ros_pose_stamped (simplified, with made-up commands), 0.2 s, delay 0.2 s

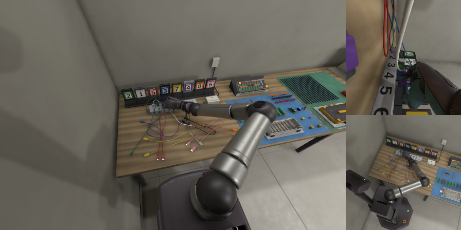R 673 46 53, 86 18 -47, -4 95 30, 1, tips 11 36 105, 18 58 109, 7 46 63, -10 44 55, -22 42 51. Base. Camera 15 138 763, 60 -12 -79, -19 -98 0
pose: {position: {x: 0.6731, y: 0.0464, z: 0.0526}, orientation: {x: 0.058, y: 0.857, z: 0.140, w: 0.493}}
gripper: {position: 0.0012}
thumb: {thumb_x: 0.0109, thumb_y: 0.0356, thumb_z: 0.1050}
index: {index_x: 0.0184, index_y: 0.0579, index_z: 0.1088}
middle: {middle_x: 0.0067, middle_y: 0.0456, middle_z: 0.0625}
ring: {ring_x: -0.0103, ring_y: 0.0436, ring_z: 0.0552}
little: {little_x: -0.0224, little_y: 0.0415, little_z: 0.0508}
base: {forward: 0.0000, left: 0.0000, turn_left: 0.000}

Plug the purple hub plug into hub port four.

pose: {position: {x: 0.6710, y: 0.0452, z: 0.0446}, orientation: {x: 0.078, y: 0.897, z: 0.130, w: 0.416}}
gripper: {position: 0.0000}
thumb: {thumb_x: 0.0204, thumb_y: 0.0572, thumb_z: 0.0919}
index: {index_x: 0.0234, index_y: 0.0348, index_z: 0.0919}
middle: {middle_x: 0.0067, middle_y: 0.0456, middle_z: 0.0626}
ring: {ring_x: -0.0099, ring_y: 0.0431, ring_z: 0.0555}
little: {little_x: -0.0220, little_y: 0.0414, little_z: 0.0511}
base: {forward: -0.0001, left: -0.0001, turn_left: 0.000}
